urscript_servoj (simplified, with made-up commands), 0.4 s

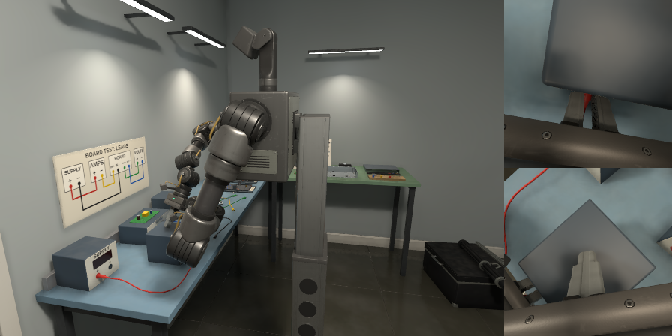R joints 75 16 -112 107 -34 -34 103, 455 18 135, 28 47 -84, 87 -50 1, 0. L joints 23 13 -87 107 63 -99 24, 355 52 43, 27 0 -96, 0 -100 0, 11. Torso joints 880. Base. Camera -152 1040 630, 23 -95 -22, -97 -24 -1
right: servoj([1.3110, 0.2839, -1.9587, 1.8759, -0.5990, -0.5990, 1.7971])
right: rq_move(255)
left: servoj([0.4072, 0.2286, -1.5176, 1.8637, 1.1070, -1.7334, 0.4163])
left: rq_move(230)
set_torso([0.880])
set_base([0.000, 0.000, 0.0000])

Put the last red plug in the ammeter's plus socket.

right: servoj([1.2965, 0.2738, -1.9658, 1.8386, -0.5943, -0.5731, 1.7818])
right: rq_move(254)
left: servoj([0.3923, 0.2167, -1.4576, 1.8367, 1.1069, -1.7071, 0.3602])
left: rq_move(255)
set_base([0.000, 0.000, -0.0002])
